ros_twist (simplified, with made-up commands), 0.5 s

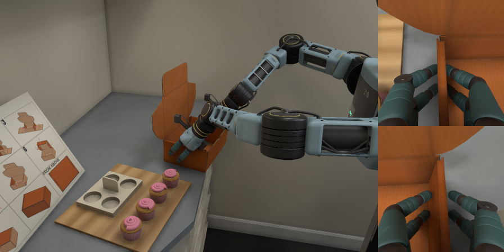R 596 -189 901, 60 -13 -79, -22 -97 0, 25, tips 19 -21 129, 19 19 130, -19 21 129, -19 -27 130. L 646 25 901, 56 -13 -82, -22 -98 0, 2, tips 19 9 130, 19 -9 130, -19 -8 130, -19 10 131. Base. Camera 409 899 1463, 20 -87 -45, -97 -24 3

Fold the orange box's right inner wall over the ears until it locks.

right_twist: {linear: {x: 0.000, y: 0.000, z: 0.000}, angular: {x: 0.00, y: 0.00, z: 0.00}}
right_gripper: {position: 0.023}
right_thumb: {thumb_x: 0.000, thumb_y: -0.002, thumb_z: 0.000}
right_index: {index_x: 0.000, index_y: -0.016, index_z: 0.000}
right_middle: {middle_x: 0.000, middle_y: -0.015, middle_z: 0.000}
right_ring: {ring_x: 0.000, ring_y: 0.000, ring_z: 0.000}
left_twist: {linear: {x: 0.000, y: 0.000, z: 0.000}, angular: {x: 0.00, y: 0.00, z: 0.00}}
left_gripper: {position: 0.000}
left_thumb: {thumb_x: 0.000, thumb_y: 0.000, thumb_z: 0.000}
left_index: {index_x: 0.000, index_y: 0.000, index_z: 0.000}
left_middle: {middle_x: 0.000, middle_y: 0.000, middle_z: 0.000}
left_ring: {ring_x: 0.000, ring_y: 0.000, ring_z: 0.000}
cmd_vel: {linear: {x: 0.000, y: 0.000}, angular: {z: 0.000}}
